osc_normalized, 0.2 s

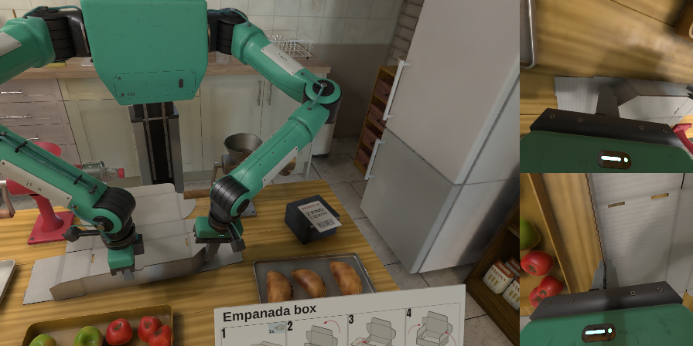R 582 -154 48, -4 0 -100, -100 7 4, 2. L 579 42 39, -9 -23 -97, -6 -97 24, 0. Base. Camera 1157 -93 717, -75 34 -57, 37 93 7

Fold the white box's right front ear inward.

[0.000, 0.000, 0.000, 0.000, 0.000, 0.000, 1.00, -0.145, -0.143, 0.002, 0.000, 0.000, 0.000, 1.00, 0.000, 0.000, 0.000]
